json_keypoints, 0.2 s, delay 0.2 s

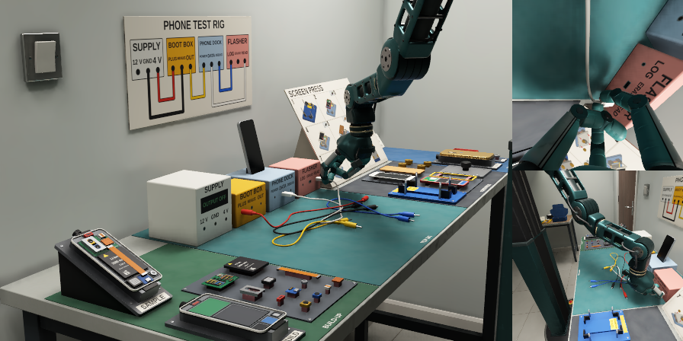R 493 -272 33, 58 5 -81, 81 7 58, 20, tips 0 29 106, 11 7 150, -10 6 151. Base. Camera -381 1265 454, 57 -79 -22, -81 -59 -1
{"arm": {"points": [423.0, -277.3, 130.5, 476.6, -273.2, 21.4, 508.8, -270.5, 44.5], "thumb": [0.0, 29.3, 106.1], "index": [11.4, 6.6, 150.5], "middle": [-10.4, 6.0, 150.9]}, "base": [0.0, 0.0, 0.000]}

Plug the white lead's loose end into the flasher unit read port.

{"arm": {"points": [424.4, -277.3, 131.7, 471.2, -273.9, 17.5, 517.8, -270.0, 51.4], "thumb": [0.0, 29.3, 105.1], "index": [23.5, 13.8, 148.3], "middle": [-22.7, 13.3, 148.8]}, "base": [-0.1, 0.0, 0.000]}
